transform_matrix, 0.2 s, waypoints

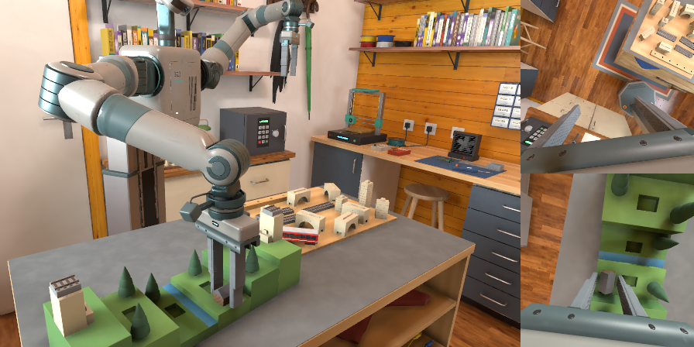R 582 -613 49, 1 0 -100, -91 42 -1, 47. L 388 401 435, 0 0 -100, 0 -100 0, 128. Base. Camera 835 -1153 470, -32 90 -29, 94 35 4
right matrix: -0.423 -0.906 0.012 0.582 -0.906 0.423 0.004 -0.613 -0.009 -0.009 -1.000 0.049; gripper: 0.047
left matrix: 1.000 0.000 0.000 0.388 0.000 -1.000 -0.002 0.401 0.000 0.002 -1.000 0.435; gripper: 0.128
base: 0.000 0.000 0.000

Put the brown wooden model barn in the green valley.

right matrix: -0.424 -0.906 0.013 0.582 -0.906 0.424 0.006 -0.613 -0.011 -0.010 -1.000 0.051
left matrix: 1.000 0.000 0.000 0.388 0.000 -1.000 -0.003 0.400 0.000 0.003 -1.000 0.435
